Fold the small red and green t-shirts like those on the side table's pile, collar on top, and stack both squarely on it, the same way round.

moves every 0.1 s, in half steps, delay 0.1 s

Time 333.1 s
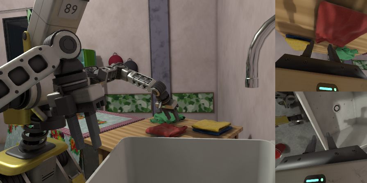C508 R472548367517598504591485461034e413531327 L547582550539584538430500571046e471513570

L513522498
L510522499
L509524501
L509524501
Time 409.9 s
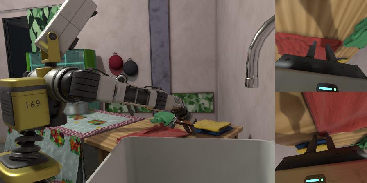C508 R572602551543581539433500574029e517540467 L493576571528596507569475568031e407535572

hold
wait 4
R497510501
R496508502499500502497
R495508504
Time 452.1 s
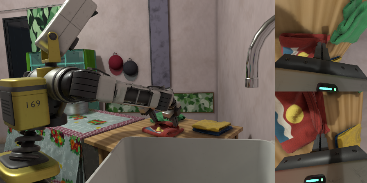C508 R551592555526588540565454560003e520539463 L524592584541588524565453560003e431538555

hold
L500500500
hold
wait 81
R502500504 L505500503
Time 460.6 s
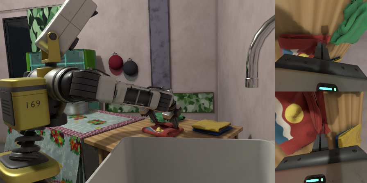C508 R551593555527587541565452560003e520539463 L525593584541588525565453560003e431539555

R507498508501500498500 L508498507503500499500
R508498509 L509498508504500498500
R508498507503500499510 L507500508502500497510
R506500506504500498505 L506500506501500498506
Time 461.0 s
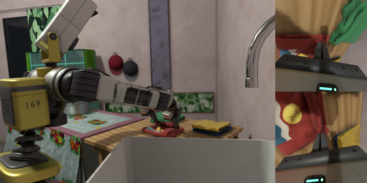C508 R552593557527587541564452560003e519539465 L526593585542587526564452559003e433538554

R505500503 L504500505501500498507
R502502504501500498506 L505500503
R502500504501500498512 L502502504501500498512
R502500504 L503502502
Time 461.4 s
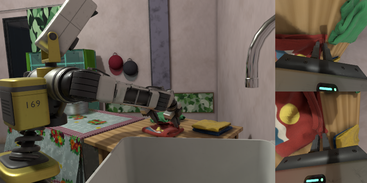C508 R553593558528586542564450559013e518539465 L527593586543586526564450559013e434538553

R505502503501500498500 L502502504503500499500
R508502507504500498500 L506502506504500498500
R508504509505500496500 L509502508505500496500
R511504513505500496500 L514504512506500494500
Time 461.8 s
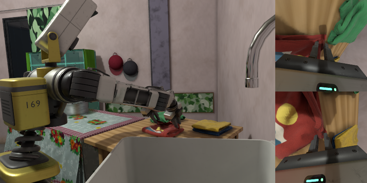C508 R554593558530585543563448558019e518539466 L528593587544585528563449558019e434538552

R515506513503500495500 L515506513506500494500
R517506514505500496500 L517506514504500493500
R514506515505500496500 L517506514504500493500
R514504512505502496500 L513504514506500494500
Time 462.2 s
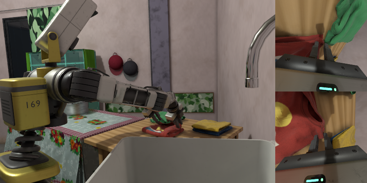C508 R557594561532583546561445557019e516539469 L531594589548582531561444556019e437538549

R510502510504500493500 L510500510506500494500
R508496507 L506496506505500496500
R504488505 L505490503
R502476504 L502478504
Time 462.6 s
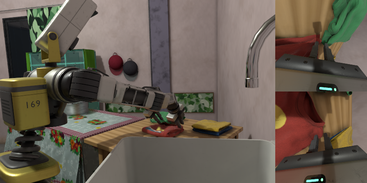C508 R559595564535580548559441555019e514539471 L533594592551579533558439554019e439538547

R502468501 L503468502
R502462501 L501462503
R502462501 L502460501
R500474500 L499474502
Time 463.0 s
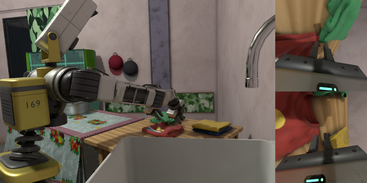C508 R560588564535580548559441555019e515537471 L534588592551579534558439554019e439536548

hold
L500500500
hold
hold
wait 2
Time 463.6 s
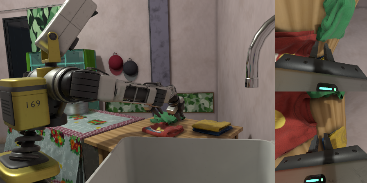C508 R560585564535580548559441555019e516535470 L534585592551579534558439554019e438535550

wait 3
R500498500 L500498500
R497486494498500503500 L498486496497494498500
R495472485497500505503 L496474495493488496503
R493466480497500505500 L494468494492486493500
R491470476495502504500 L494470494492486493500
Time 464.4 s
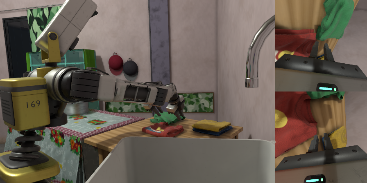C508 R559582563534581547560443556022e517534469 L533582592551579534555440558022e437534551

R487472474494502506500 L493476496492486493500
R486472471494500506500 L494480494492484493500
R486472469494500506500 L495484493491480492500
R485474466493500508503 L498488492487476490503
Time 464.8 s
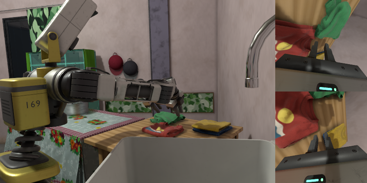C508 R557575557531584544563447557022e522531463 L532577591551578535545441567022e433533555

R483474462493500508500 L497490494484472488500
R481474461492500507500 L497492494484472488500
R478474457492500507500 L499490490485472489500e499494502
R478476455493500508500 L502490489485472489500
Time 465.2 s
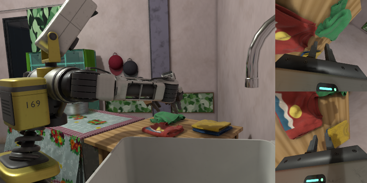C508 R553570549527588540565453560025e526529457 L531574589550578537526446580025e433534556

R477478448493500508500 L503490488486472488500
R474478446493500508500 L503492488485472487503
R472476445492500507503 L503494488484472488500
R469476441491500508500 L505492487485472489500
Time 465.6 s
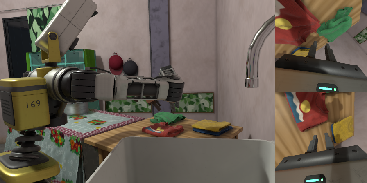C508 R547564538522591535567460562025e530527448 L532572587549578539503454589028e433533556

R470476436492500509500 L506494485485472489500
R469478434493500508500 L507494483485474489500
R467478430493500508500 L507494483485472487500
R463480428493500508500 L508494482485472487503
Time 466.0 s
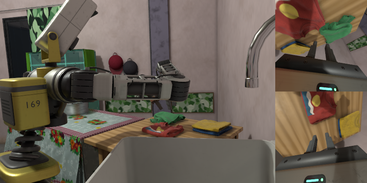C508 R541559525517594530569467564028e532525438 L533571583548578540481465592028e435533553

R461480424492500507500 L509494480485472489500
R460480421492500507503 L511496481485472489500
R459480419492500509500 L513496482486472488500
R459482414492500509500 L513496482486472488500
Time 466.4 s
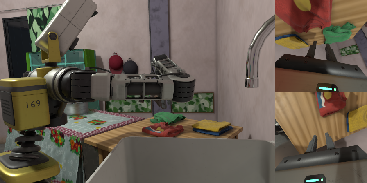C508 R532555508513596525571473565031e534523426 L535569579546579541458478588031e438533550

R457484411491500508500 L513496477484474488500
R453484409492500507500 L512498479484472488500
R451484405493500508500 L514498480485472489503
R455484410493502508503 L515498478488474489500
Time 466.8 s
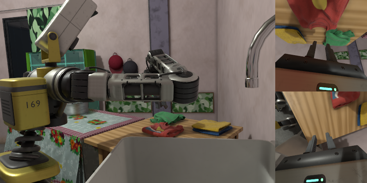C508 R523551489507598520572481567031e533522412 L537569575544579541439493579031e441533546

R471492442494502506500 L510500487492484493500
L502502497
hold
R500500500
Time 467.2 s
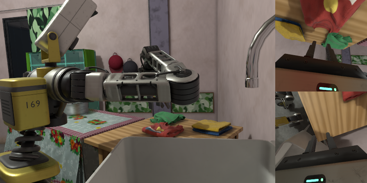C508 R516549476504598517573485566034e531520402 L539569572543580542430501571034e444532542

hold
hold
hold
Re500510507
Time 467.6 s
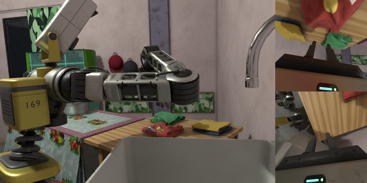C508 R516549476504599517573486567034e531520402 L539569572543580542430501571034e444532542

Re502524513
Re502530517
Re501538522
Re500538523
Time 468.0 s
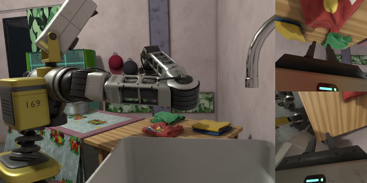C508 R516549476504599517573486567034e531525404 L539569572543580542430501571034e444532542

Re500540521
Re499540522
hold
hold
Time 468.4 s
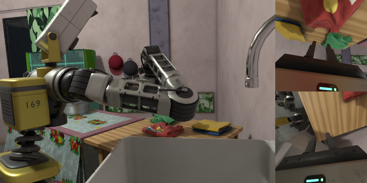C508 R516549476504599517573486567034e531534409 L539569572543580542430501571034e444532542

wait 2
L499500502
B500500499
L499500502 B500500497
R501500498 L499500502 B500500496
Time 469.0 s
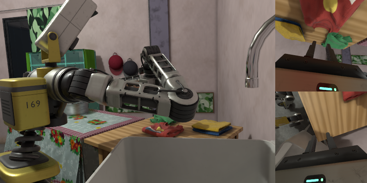C508 R516549476504599517573486566034e531534409 L539569572543580542430501571034e444532542

R500500496 L496500502500498500500 B500500496
L494502506 B500500496
R501500498 L492502509500498500500 B500500495
R501500498500502500500 L492500509 B500500493
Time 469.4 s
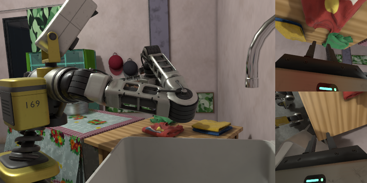C508 R517549474504599517574486565034e530534406 L540569571543580542430501572034e445532543

R500500496 L491500508500498500500 B500500492
L490500510500498500500 B500500492
R501500498 L488500514500496500500 B500500492
R501500498 L487498515e487498518 B500500491
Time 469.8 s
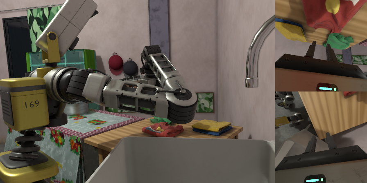C508 R517549471505599516576486563034e529534404 L541569571544580541431501572034e445533544

Re499506502 L486500517500496500500 B500500489
R499500497 L486500517500496500500 B500500489
R500500496500502500500 L483500518500496500500 B500500488
L482500520500496500500 B500500487
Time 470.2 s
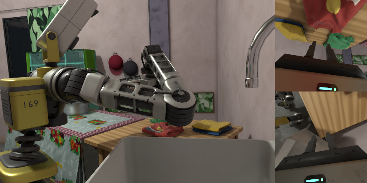C508 R518549468505599516578486561034e527534400 L541569570544580541431501572034e445533546

L481500521500496500500 B500500487
R501500498 L480500523500494500500 B500500486
L478500526500494500500 B500500485
R500500496 L477500524500494500500 B500500485
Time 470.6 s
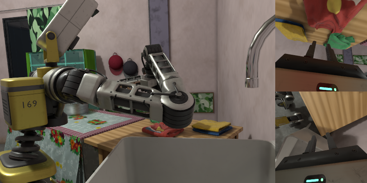C508 R518549463506599516581486557034e525534395 L542569570544580541431501573034e446535549

L476500525500494500500 B500500484
L475500527500494500500 B500500483
R501500498500502500500 L474502529500494500500 B500500483
L473502531500494500500 B500500482
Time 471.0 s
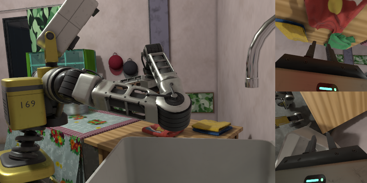C508 R518549457507599516584486553034e521534389 L542569569545580541432501573034e447536552

R499500497 L470500531500492500500 B500500481
L470500531500492500500 B500500481
L469500533500492500500 B500500481
R501500498 L470500536500492500500e475500527 B500500480
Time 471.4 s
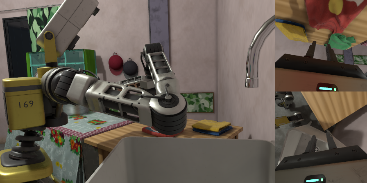C508 R518549451508598515587486547034e517534382 L542569569545580541432501573034e447538555

L468500535500492500500 B500500479
R499500497 L467500537500492500500 B500500479
R499500497500502500500 L466500536499492502500 B500500479
L466500538499492502500 B500500478
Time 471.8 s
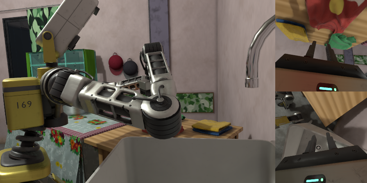C508 R518549444509599515590486542034e512534375 L543569568545580541432501573034e448539559

L466500538500492500500 B500500477
L464500539500492500500 B500500477
R499500497 L463500541500490500500 B500500477
L462502543500490500500 B500500477
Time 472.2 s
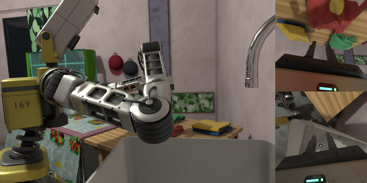C508 R517549436510598514593486535034e506534368 L543569568545580540432501574034e450540562

L462500543500490500500 B500500476
L462500543500490500500e468498528 B500500476
L462500543500490500500e468498528 B500500476
L461500544500490500500e466502527 B500500476
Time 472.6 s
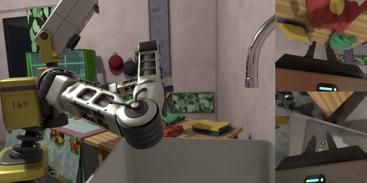C508 R515549428511598513595486528034e499534361 L543569568545580540432501573034e451541565

L461502544500490500500e466500527 B500500475
R499500497 L461500544500490500500 B500500475
R499500497 L459500543500490500500 B500500475
L459500543500490500500 B500500475
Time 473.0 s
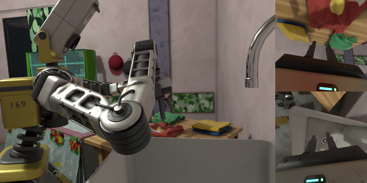C508 R513549420512599513597486521034e492534355 L543569568545580540432501573034e452541568

L461500544499490502500 B500500474
L460500546499490502500 B500500474
L460500546500490500500 B500500475
L457500547500490500500 B500500475
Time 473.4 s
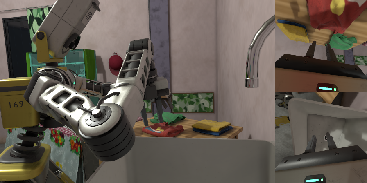C508 R510549413513598512598486513034e484534349 L544569567545580540432501574034e453541570

L457500547500490500500 B500500475
L460500546500490500500 B500500474
L460502546502490501500 B500500475
L460500546502490501500 B500500475
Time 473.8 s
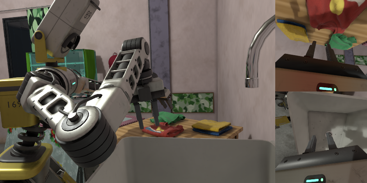C508 R506549405514598511599486506034e475534343 L543569568545580540432502574034e453540573

L458500545500488500500 B500500475
L458500545500488500500 B500500475
L458500545500490500500 B500500475
L460500546500490500500e457478526 B500500475
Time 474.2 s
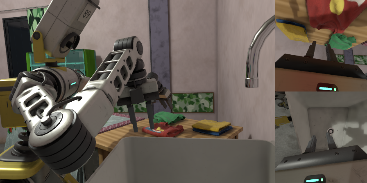C508 R502549398514598510599486498034e467534339 L543569568545580541432501573034e454539575

L460500546500490500500 B500500476
R502500501 L461500544500490500500 B500500476
L459500543499490502500 B500500476
L459500543499490502500 B500500477
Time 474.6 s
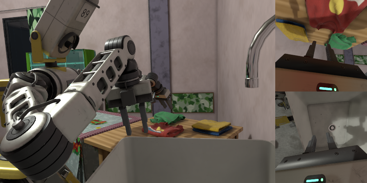C508 R498549392515598508599486491034e458534335 L543569568545579541432501573034e454534577

R500500500 L461500544500490500500 B500500477
R501500503 L462500543500490500500 B500500477
L463500541500492500500 B500500478
L463500541500492500500 B500500478
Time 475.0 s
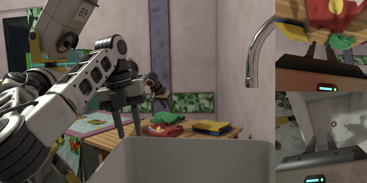C508 R493549386516598507598486484034e450534332 L543569569545580541432501573034e454530579

L463500541500490500500 B500500479
R502500501 L464500539500490500500 B500500479
L466500538500492500500 B500500479
L466500538500492500500 B500500480
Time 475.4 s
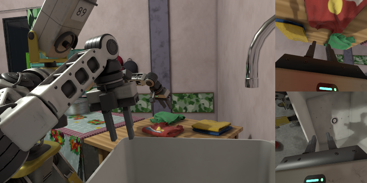C508 R489549381516598506596486478034e442534330 L542569569545580541431501573034e453523580

L465500537500492500500 B500500481
R502500501500498500500 L466500536500492500500 B500500481
L467502534499492502500 B500500481
R502500501 L469500533500492500500 B500500482
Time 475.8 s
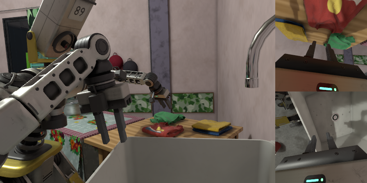C508 R484549377516598505595486472034e435534329 L542569570545580541431501573034e453516579

R501500503 L469500533500492500500 B500500483
R502500504 L469500533500492500500 B500500484
L472500532500492500500 B500500484
R502500501 L473500531500494500500 B500500485
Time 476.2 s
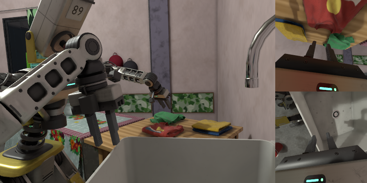C508 R480549373517598505594486468034e429534328 L541569570544580541431501572034e453509578

L474500529500494500500 B500500485
R502500501 L475500527500494500500 B500500486
R502500501500498500500 L476500525499494502500 B500500487
R502500501 L477500524500494500500 B500500488
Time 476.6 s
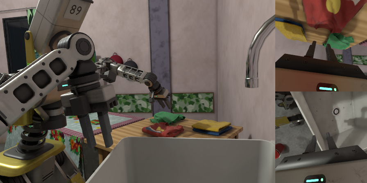C508 R477549371517598504592486463034e424534328 L541569571544580541431501572034e453504576

R502500501 L477500524502494501500 B500500488
R502500501 L478500522500496500500 B500500489
R502500501 L481500521500496500500 B500500490
R502500504 L481498521500494500500 B500500491
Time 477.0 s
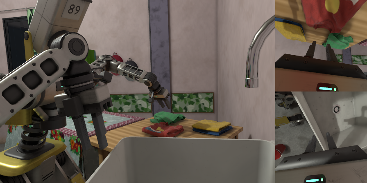C508 R474549369517598503591486461034e420534327 L540569571544580541430501572034e453500574

L483500518 B500500491
R502500501500498500500 L484500516500496500500 B500500492
R502500501 L487500515500496500500 B500500493
R503500502 L487500515 B500500494
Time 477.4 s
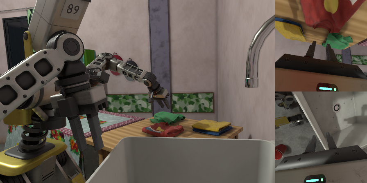C508 R472549367517599503590486459034e417535327 L540569572544580542430501571034e453497573

L488500514500498500500 B500500495
R502500501 L490500510500498500500 B500500495
R502500501 L492500509500496500500 B500500496
R503500502500498500500 L493500508 B500500497
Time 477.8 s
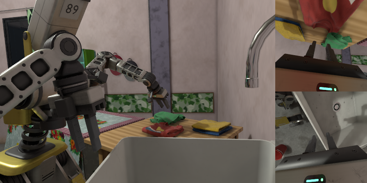C508 R471549367517598503590486458034e415535327 L539569573544580542430501571034e453495572

L493500508
R502500501 L493500508 B500500499
R502500501 L494500506
R502500501 L496500502500498500500
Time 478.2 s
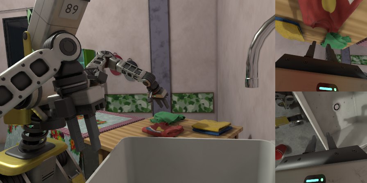C508 R471549367517598503590486458034e415535327 L538569574543580542429501571034e452494572

R502500501
R502500501 L500500500
hold
hold
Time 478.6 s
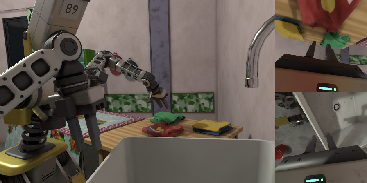C508 R472549367517598503590486458034e416535328 L538569574543580542429501570034e452494571

L514504524
L529506546501500498500
L534510557503500499500
L534508557504500498500
